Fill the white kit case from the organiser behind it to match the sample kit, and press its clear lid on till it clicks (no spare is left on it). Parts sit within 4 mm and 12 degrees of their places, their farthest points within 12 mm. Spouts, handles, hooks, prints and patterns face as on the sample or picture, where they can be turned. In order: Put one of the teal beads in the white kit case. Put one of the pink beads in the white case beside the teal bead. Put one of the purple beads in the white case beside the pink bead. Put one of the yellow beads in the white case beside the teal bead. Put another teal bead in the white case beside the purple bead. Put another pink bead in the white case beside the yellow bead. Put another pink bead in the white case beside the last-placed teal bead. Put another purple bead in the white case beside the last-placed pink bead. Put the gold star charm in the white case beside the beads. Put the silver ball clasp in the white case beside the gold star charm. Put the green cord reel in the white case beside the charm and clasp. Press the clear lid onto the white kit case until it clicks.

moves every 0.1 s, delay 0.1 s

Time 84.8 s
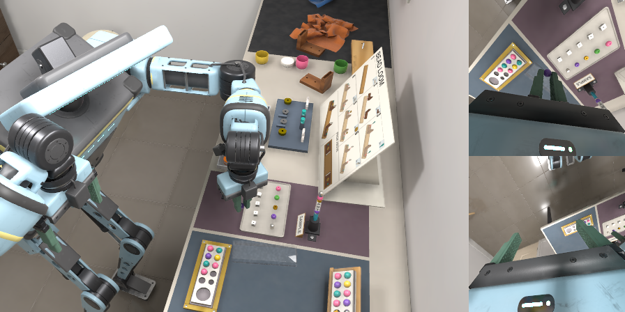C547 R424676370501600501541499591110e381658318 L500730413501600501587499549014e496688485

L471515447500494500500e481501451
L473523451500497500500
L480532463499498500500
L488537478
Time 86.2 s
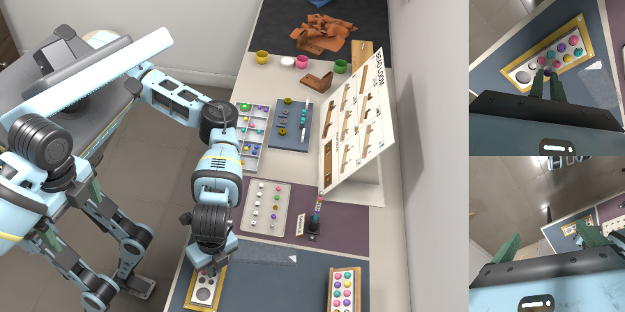C547 R424675370501600501541499591110e381658318 L486751386501600501583499556014e486698463

L500510500
L500506500
L500502500
hold
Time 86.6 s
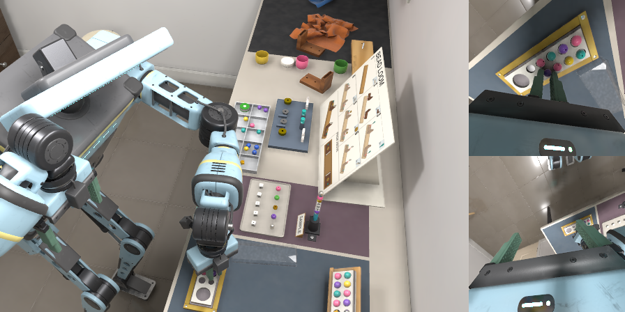C547 R424675370501600501541499591110e382658318 L486754386501600501583499556014e486700463

hold
L500500500500500500510
L500500500500500500504
hold
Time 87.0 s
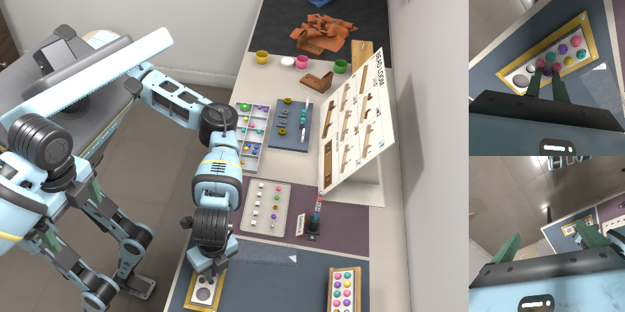C547 R424675370501600501541499591110e381658318 L486754386501600501583499556023e486700463

hold
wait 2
L500492500
L500483500e501487501
L502471502
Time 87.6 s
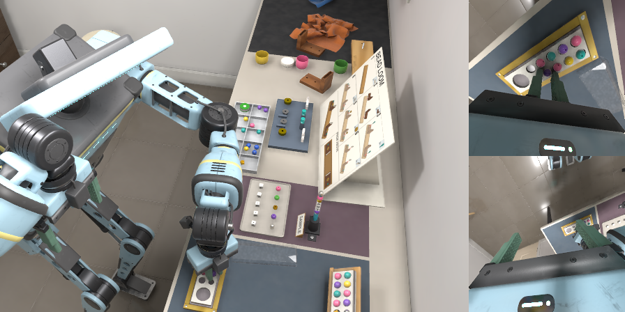C547 R424675370501600501541499591110e381658318 L486753386501600501583499556018e486699463

L505462507500499500500
L514457520500495500500
L525459533500492500500
L533472543501490500500e519486541
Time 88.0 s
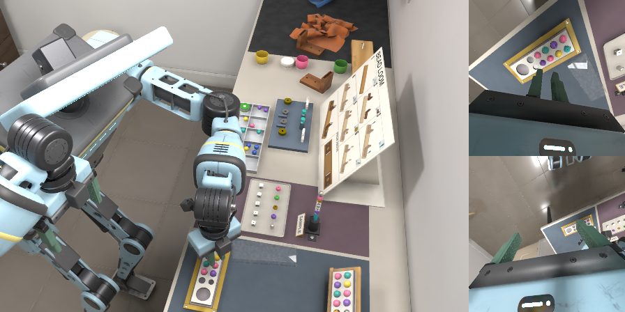C547 R424676370501600501541499591110e381658318 L491735392501600500580499560018e491689471

L538485548501490500500e518492545
L543494547500489500500e516497545
L547498544500489500500
L550500541501489501500
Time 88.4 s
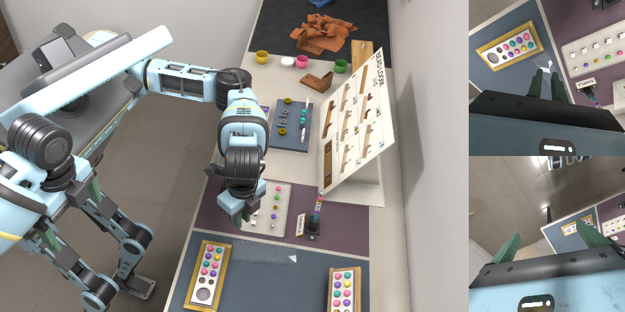C547 R424675370501600501541499591110e381658318 L505729410501600500570499571018e497687486

L552498538500489500500
L551501540500489500500
L546501544500489500500e503498528
L531500551500489500500e502499539
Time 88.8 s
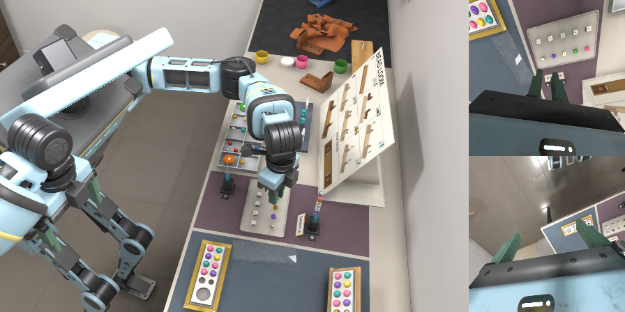C547 R424675370501600501541499591110e381658318 L527729429500600501558499582018e499688499

L512500557500489500500e500502551
L489502557501489500500e496504558
L470501554501489499500e491504562
L459503549500489500500e486505561
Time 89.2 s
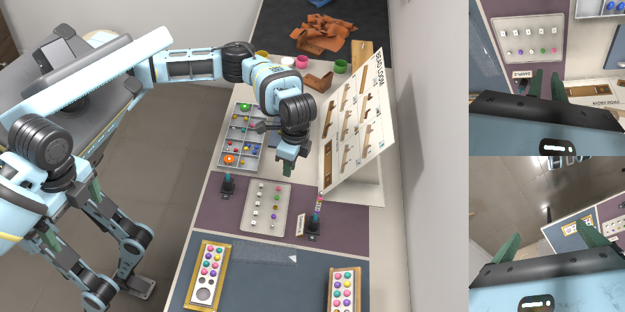C547 R424675370501600501541499591110e381658318 L531729456500600501541499591018e497689527

L454507546500489501500
L455515543501492500500
L458525539501496501500
L470535527500498501500
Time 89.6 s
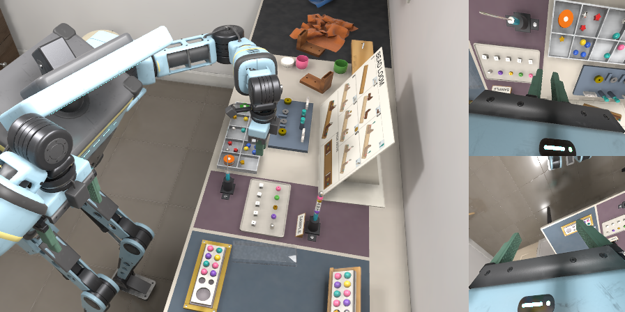C547 R424675370501600501541499591110e381658318 L514733473501600501529499596018e491691545

L482540515
L492535507
L497524502
L499512500e500502499
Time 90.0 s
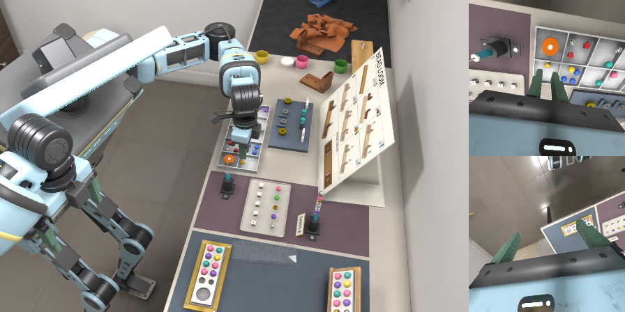C547 R424675370501600501541499591110e381658318 L505748481500600501527499596018e485697555

L500504500500499500500e500497501
hold
hold
L500502499
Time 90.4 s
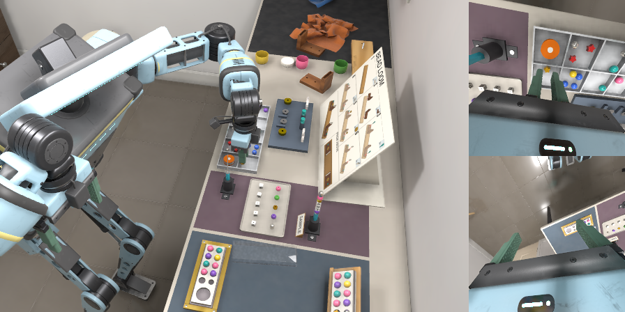C547 R424675370501600501541499591110e381658318 L504751482500600501526499596018e484697556

L499506499
L499510499
L500511500
L500507500
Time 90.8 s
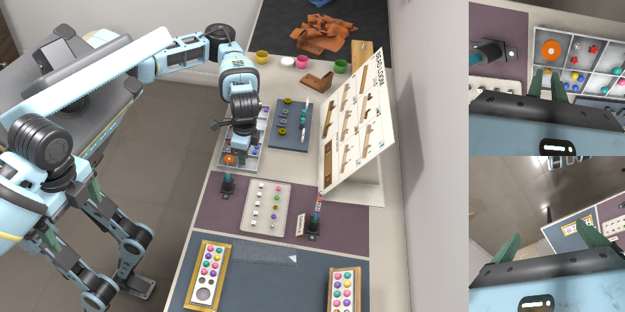C547 R424675370501600501541499591110e381658318 L504754481500600501526499596018e484698555

L500502500
hold
hold
L500500500500500500492
hold
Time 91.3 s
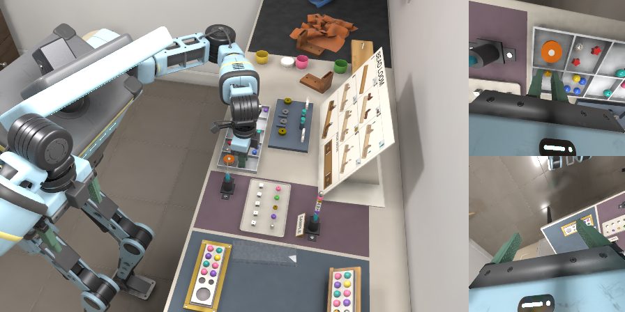C547 R424675370501600501541499591110e381658318 L504756481500600501526499596014e484699555

hold
hold
L500500500500500500497
L500500500500500500497
L500500500500500500497
L500500500500500500506
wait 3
L500491500
L500481500
L502470499500501500500
